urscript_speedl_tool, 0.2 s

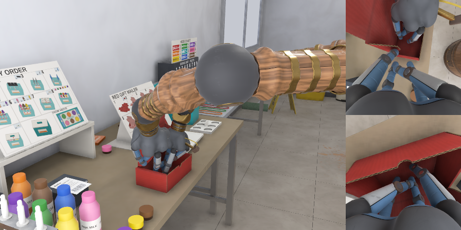R -28 587 1192, -26 96 0, -96 -26 -4, 0, tips 0 28 160, 31 5 189, -1 37 191, -32 4 189. L -70 474 1064, 3 79 61, 91 -28 31, 0, tips 0 -28 160, 29 -4 189, -1 -37 190, -33 -3 189. Base. Camera 1377, 0 29 96, 100 0 0

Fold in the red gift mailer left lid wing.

speedl(in_tool([0.000, 0.000, 0.000, 0.00, 0.00, 0.00]), a=5) # right
rq_move(255) # right
set_thumb([0.000, 0.000, 0.000]) # right
set_index([0.000, 0.000, 0.000]) # right
set_middle([0.000, 0.000, 0.000]) # right
set_ring([0.007, -0.004, -0.005]) # right
speedl(in_tool([0.003, 0.000, 0.000, 0.00, 0.00, 0.00]), a=5) # left
rq_move(255) # left
set_thumb([0.000, 0.000, 0.000]) # left
set_index([0.006, 0.001, 0.001]) # left
set_middle([0.000, 0.000, 0.000]) # left
set_ring([0.000, 0.000, 0.000]) # left
set_base([0.000, 0.000, 0.00])
